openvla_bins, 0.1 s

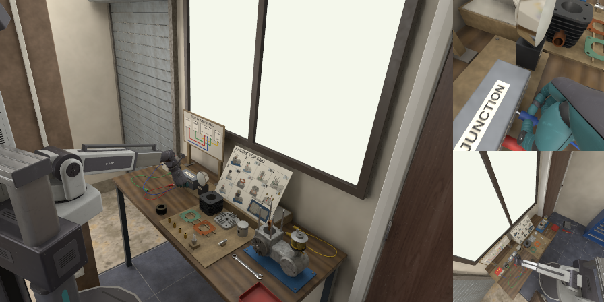R -265 211 1804, 2 56 83, 56 68 -47, 0, tips 17 36 105, 19 57 103, 7 33 70, -8 29 64, -17 31 57. Base. Camera 1729, 4 -91 -40

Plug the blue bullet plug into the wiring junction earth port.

129 128 129 128 128 128 0 128 128 128 128 128 128 128 128 128 128 128 128 128 128 128 128 128 128
